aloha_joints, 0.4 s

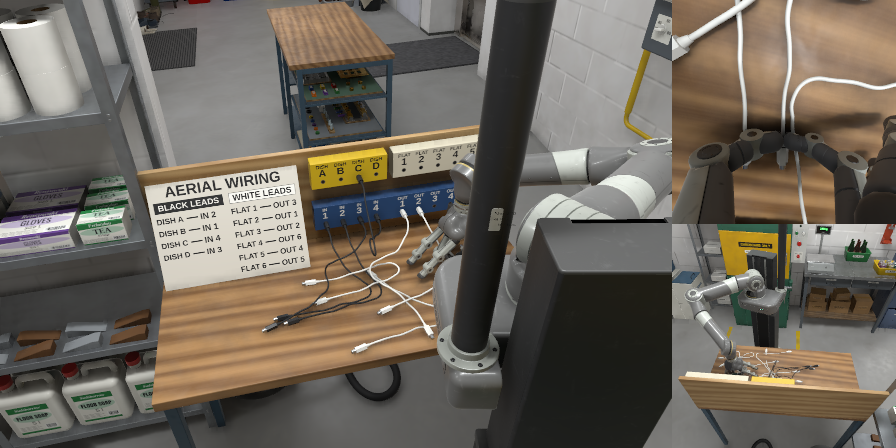R joints 50 93 69 111 -122 83 -75, 530 61 9, -2 5 -100, -42 91 5, 0, tips 0 -13 158, 30 124 157, 0 9 160, -30 124 157. Torso joints 884. Base. Camera -558 301 944, 80 7 -59, 5 -100 -4
[0.866, 1.624, 1.206, 1.944, -2.132, 1.440, -1.311, 0.00, 0.000, -0.013, 0.158, 0.030, 0.124, 0.157, 0.000, 0.009, 0.160, -0.030, 0.124, 0.157, 0.884, 0.000, 0.000, 0.000]

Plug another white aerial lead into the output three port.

[0.858, 1.561, 1.251, 1.984, -2.115, 1.500, -1.298, 0.00, 0.000, -0.009, 0.156, 0.030, 0.116, 0.164, 0.000, 0.002, 0.156, -0.030, 0.116, 0.164, 0.880, 0.000, 0.000, 0.000]
